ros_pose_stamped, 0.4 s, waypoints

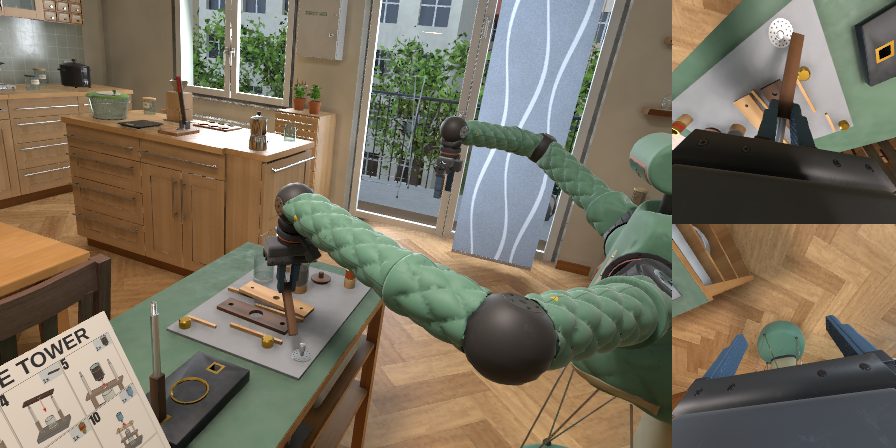R 657 -185 261, 0 0 -100, 0 -100 0, 110. L 770 546 157, 10 -8 -99, 60 80 0, 17. Base. Camera 244 1307 660, 45 -82 -35, -86 -51 10
right_pose: {position: {x: 0.6574, y: -0.1852, z: 0.2611}, orientation: {x: 1.000, y: 0.000, z: -0.001, w: 0.001}}
right_gripper: {position: 0.1100}
left_pose: {position: {x: 0.7703, y: 0.5461, z: 0.1571}, orientation: {x: 0.317, y: 0.946, z: -0.019, w: 0.062}}
left_gripper: {position: 0.0172}
base: {forward: 0.0000, left: 0.0000, turn_left: 0.000}

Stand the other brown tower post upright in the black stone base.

right_pose: {position: {x: 0.6579, y: -0.1851, z: 0.2609}, orientation: {x: 1.000, y: 0.000, z: -0.001, w: 0.002}}
left_pose: {position: {x: 0.7837, y: 0.6321, z: 0.1671}, orientation: {x: 0.133, y: 0.959, z: -0.030, w: 0.248}}
left_gripper: {position: 0.0001}
base: {forward: 0.0000, left: 0.0001, turn_left: 0.001}
